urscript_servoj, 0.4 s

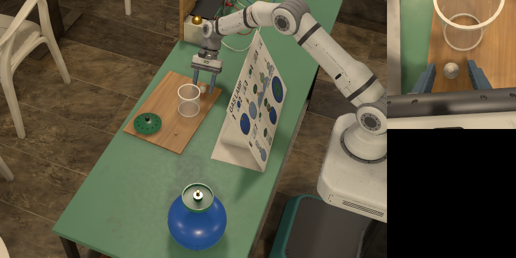R joints 20 59 73 33 67 48, 675 -101 52, -4 56 -83, 100 7 -1, 54. Torso joints 493. Base. Camera 227 1174 1414, 23 -60 -76, -93 -37 1
servoj([0.3453, 1.0309, 1.2709, 0.5834, 1.1750, 0.8367])
rq_move(129)
set_torso([0.493])
set_base([0.000, 0.000, 0.0000])

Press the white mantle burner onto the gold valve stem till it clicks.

servoj([0.3451, 1.0302, 1.2727, 0.5845, 1.1722, 0.8347])
rq_move(220)
